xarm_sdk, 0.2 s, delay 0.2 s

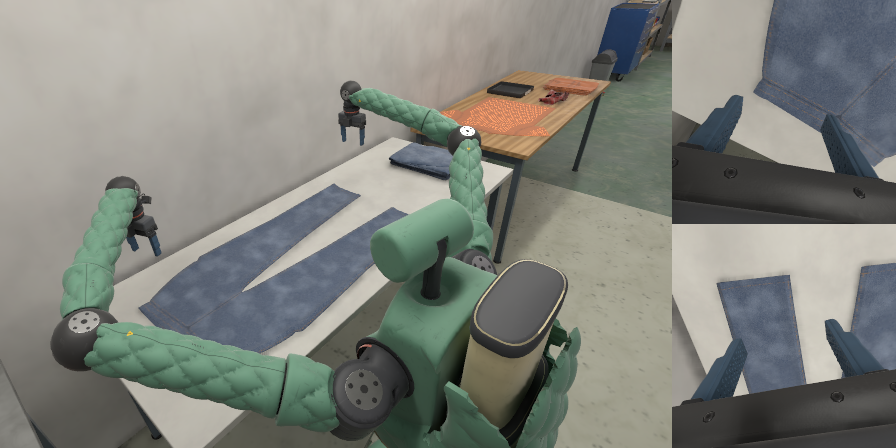R 823 -645 290, 0 -2 -100, -99 -12 0, 80. L 903 279 216, -1 0 -100, -93 -37 0, 80. Base. Camera -236 599 955, 57 -60 -56, -74 -67 -5
right.set_servo_cartesian([823.4, -645.1, 289.8, 179.7, -1.3, -82.9])
right.set_gripper_position(618)
left.set_servo_cartesian([902.9, 279.4, 216.5, 179.7, 0.1, -68.3])
left.set_gripper_position(618)
base.move(0.0, 0.0, 0.0)

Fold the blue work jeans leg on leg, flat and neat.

right.set_servo_cartesian([845.0, -622.4, 267.8, 179.9, -0.3, -84.8])
right.set_gripper_position(595)
left.set_servo_cartesian([908.7, 289.4, 203.9, 179.7, 0.2, -78.1])
left.set_gripper_position(595)
